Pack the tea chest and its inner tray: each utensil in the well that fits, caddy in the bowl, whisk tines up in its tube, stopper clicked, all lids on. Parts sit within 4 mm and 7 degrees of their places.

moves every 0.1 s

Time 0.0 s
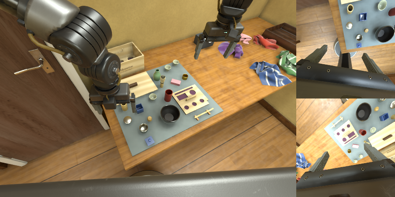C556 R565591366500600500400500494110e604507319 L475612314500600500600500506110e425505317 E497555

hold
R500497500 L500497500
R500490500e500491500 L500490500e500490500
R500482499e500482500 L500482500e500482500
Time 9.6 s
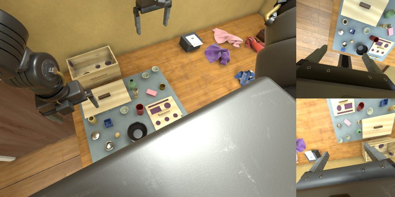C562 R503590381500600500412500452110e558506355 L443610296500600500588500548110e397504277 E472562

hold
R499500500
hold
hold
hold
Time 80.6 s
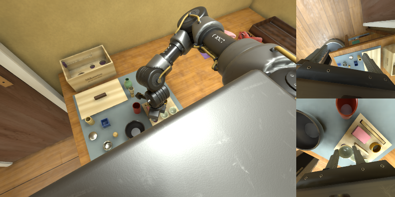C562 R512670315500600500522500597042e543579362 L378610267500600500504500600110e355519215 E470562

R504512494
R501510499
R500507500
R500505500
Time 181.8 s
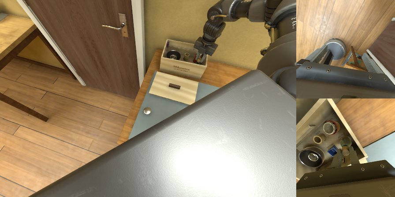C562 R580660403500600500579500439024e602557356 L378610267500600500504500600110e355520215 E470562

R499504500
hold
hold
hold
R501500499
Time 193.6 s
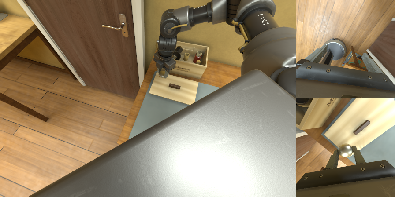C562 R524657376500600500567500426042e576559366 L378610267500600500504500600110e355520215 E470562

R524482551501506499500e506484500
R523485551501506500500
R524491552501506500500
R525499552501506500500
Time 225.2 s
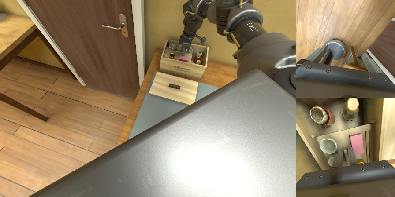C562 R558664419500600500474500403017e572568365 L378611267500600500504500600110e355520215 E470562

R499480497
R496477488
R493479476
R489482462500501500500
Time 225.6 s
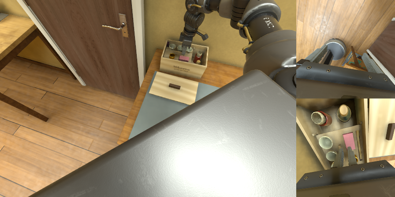C562 R557655414500600501474501403014e581562364 L378611267500600500504500600110e355520215 E470562

R485485451499502500500e536488490
R483488446499502500500
R482491444499502500500
R482492445499502500500
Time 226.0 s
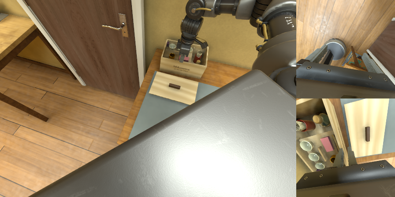C562 R549649391501600501471501404014e595558360 L378610267500600500504500600110e355520215 E470562

R483493448499502500500e510491496
R485493453499502501500e506489498
R487495458e501492500
R490497467e497492502
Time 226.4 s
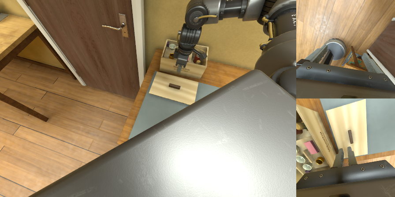C562 R544647374500600501469501405014e598556359 L378611267500600500504500600110e355520215 E470562

R492500476e496497502
R496505486e495501502
R498510494e497505501
R499510499
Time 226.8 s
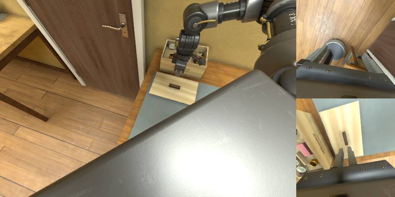C562 R542649367500600500469500405014e597555359 L378611267500600500504500600110e355520215 E470562

R500507500
R500504500
R500502499
hold
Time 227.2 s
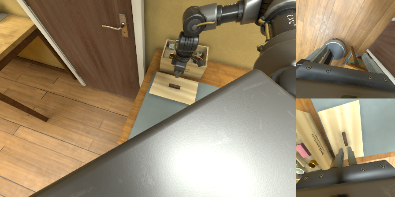C562 R542651367500600500469500405014e596557359 L378611267500600500504500600110e355520215 E470562

R500500500
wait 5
R500500500500500500514
hold
hold
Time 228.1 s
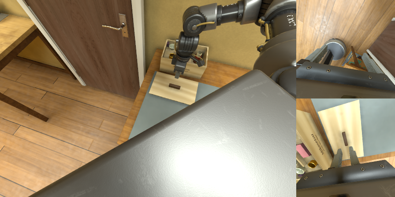C562 R542651367500600500469500405028e596557359 L378611267500600500504500600110e355520215 E470562

hold
R500502500
R501510500
R501521500
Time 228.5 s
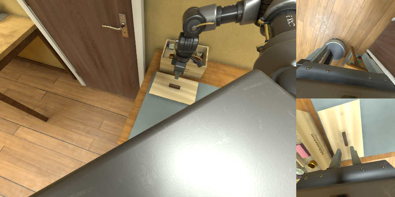C562 R542653367500600500469500405028e596557359 L378611267500600500504500600110e355520215 E470562

R501533499
R502540500
R502542500
R502539500
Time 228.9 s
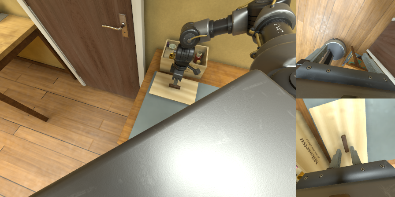C562 R543668367500600500469500405028e593566359 L378611267500600500504500600110e355520215 E470562

R501532500
R501524500e492510501
R500515500e494506501
R500510500
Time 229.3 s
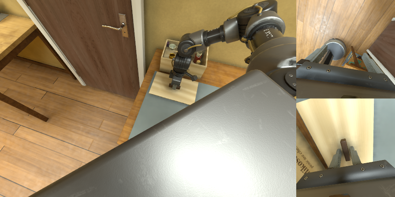C562 R543679367500600500469500405028e590571359 L378610267500600500504500600110e355520215 E470562

hold
hold
hold
R500500500500500500472
hold
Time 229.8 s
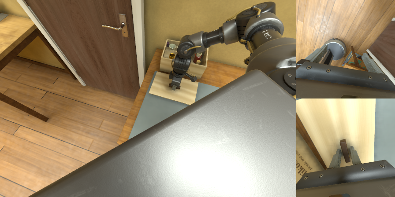C562 R543680367500600500469500405028e590572359 L378610267500600500504500600110e355520215 E470562

hold
hold
hold
hold
R500496500
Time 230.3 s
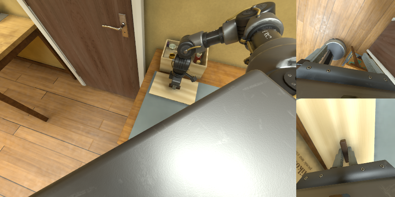C562 R543680367500600500469500405016e590572359 L378610267500600500504500600110e355520215 E470562

R500487500
R501475500
R504459501
R507449503
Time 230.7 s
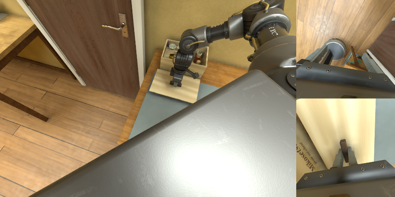C562 R544671367500600500469500405016e594567359 L378610267500600500504500600110e355520215 E470562

R510446506500499500500
R512449513e515471496
R515459523500499499500e512476496
R517471534500498499500e508482497
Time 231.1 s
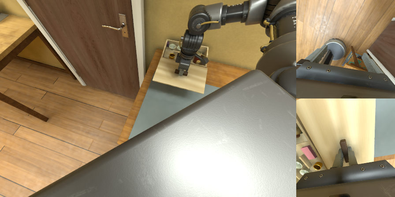C562 R548651373500600501471500404016e601556357 L378611267500600500504500600110e355520215 E470562

R519483544e502488499
R519489552500499500500
R517494555500499500500
R514496556
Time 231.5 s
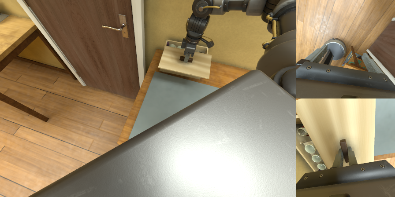C562 R556646393500600499473499404016e599553358 L378611267500600500504500600110e355520215 E470562

R511497553501499500500
R509498547
R507499539
R505502529
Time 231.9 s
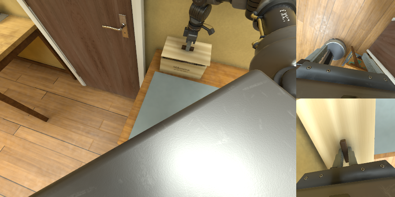C562 R560645413499600499474499404016e587554363 L378611267500600500504500600110e355520215 E470562

R503508517
R501513508
R500512502
R500509500
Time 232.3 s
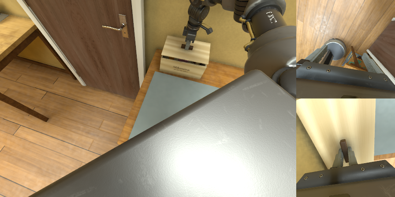C562 R560650417500600500474500404016e581557365 L378611267500600500504500600110e355520215 E470562

R501506500
R500503500
R499501499
R499500499
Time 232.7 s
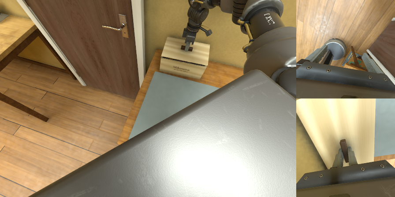C562 R561652418500600500474500404016e580558365 L378611267500600500504500600110e355520215 E470562

R500500500
hold
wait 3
R500499499
R500501499500499500500
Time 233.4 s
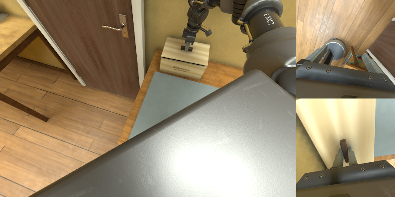C562 R561652418500600500474500404016e580559365 L378611267500600500504500600110e355520215 E470562

R500503499
R500504499
R500504500
R500505500
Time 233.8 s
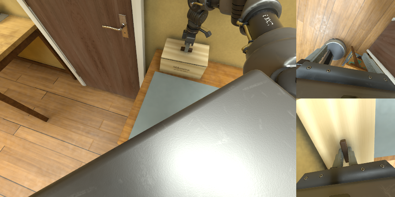C562 R561654417500600500475500403016e580560365 L378611267500600500504500600110e355520215 E470562

R500504500
hold
hold
R500500499500500500540
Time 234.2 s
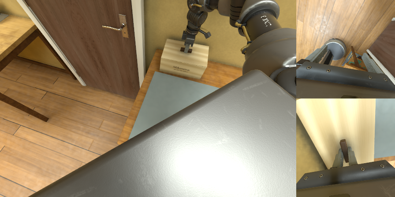C562 R561655417500600500475500403016e579560365 L378611267500600500504500600110e355520215 E470562

R500500499500500500540
R500500499500500500540
R500500500500500500540
R500500500500500500540
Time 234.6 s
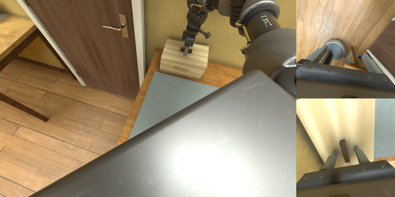C562 R561655417500600500475500403056e579561365 L378611267500600500504500600110e355520215 E470562

R500500500500500500540
R500500500500500500540
hold
hold
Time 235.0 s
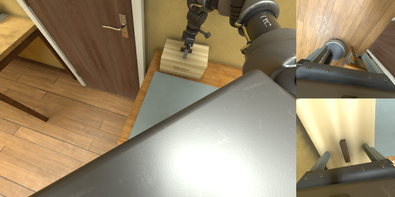C562 R560655417500600500475500403110e579561365 L378611267500600500504500600110e355520215 E470562

hold
hold
R500494500
R500487500
R500475499
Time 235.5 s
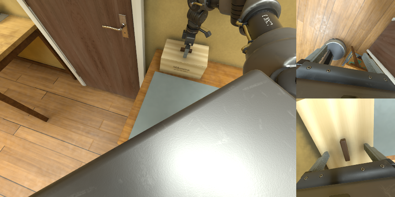C562 R560653417500600500475500403110e580559365 L378611267500600500504500600110e355520215 E470562

R500464497
R500458491e518469496
R500457482e523465492
R500463474e528470489
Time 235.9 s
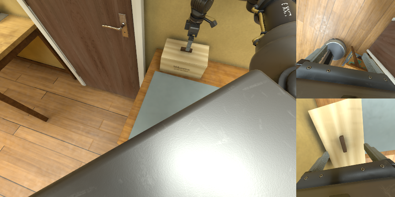C562 R560636414500600500475500403110e588546363 L378610267500600500504500600110e355520215 E470562

R499471471e526476488
R500480472e522483489
R500485477e516485491
R499489484e510490494
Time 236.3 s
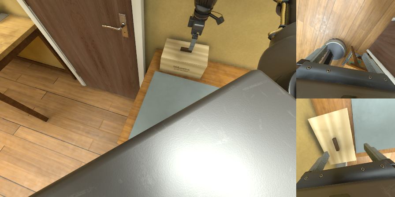C562 R560626403500600501475501403110e597539358 L378611267500600500504500600110e355520215 E470562

R499493489e506494496
R500497494
hold
hold
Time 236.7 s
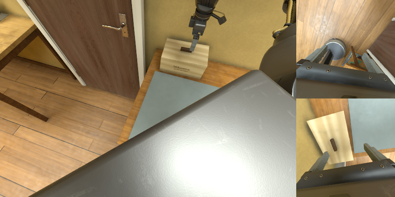C562 R560624400500600500475500403110e599537357 L378610267500600500504500600110e355520215 E470562

hold
hold
hold
hold
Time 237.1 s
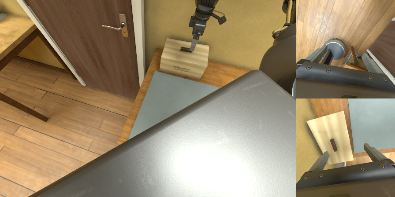C562 R560624400500600500475500403110e599537357 L378610267500600500504500600110e355520215 E470562

hold
hold
hold
hold
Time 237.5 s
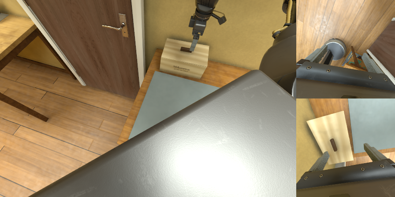C562 R560624400500600500475500403110e599537357 L378610267500600500504500600110e355520215 E470562

done
